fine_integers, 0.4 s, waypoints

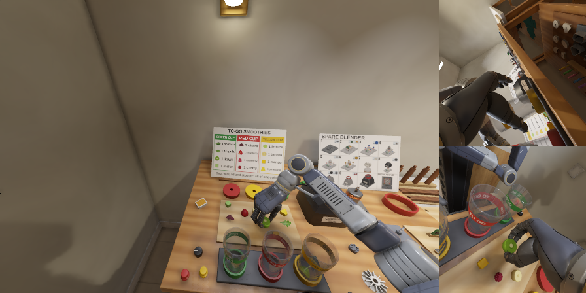R 467 -128 112, 0 0 -100, -46 89 0, 29, tips 15 25 125, 23 69 125, 6 69 126, -10 41 61, -21 40 55. L 280 -256 66, 98 1 -18, -1 100 0, 96, tips 15 12 123, 21 -106 124, 4 -106 125, -13 -107 122, -27 -102 104. Base. Camera 123 7 615, 86 8 -50, 9 -100 0
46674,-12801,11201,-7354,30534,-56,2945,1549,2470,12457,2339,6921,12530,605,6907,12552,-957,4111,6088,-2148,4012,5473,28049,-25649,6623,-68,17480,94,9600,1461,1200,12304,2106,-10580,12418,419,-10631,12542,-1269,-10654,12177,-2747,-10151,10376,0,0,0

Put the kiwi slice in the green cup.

43619,-9718,19124,-3658,31272,-45,1491,1598,3076,12368,2291,6622,12463,608,6677,12531,-960,4121,6081,-2130,4015,5458,28035,-25628,6604,-65,17481,97,9600,1468,1170,12331,2072,-10556,12401,420,-10618,12535,-1277,-10663,12173,-2810,-10446,10190,-2,1,3
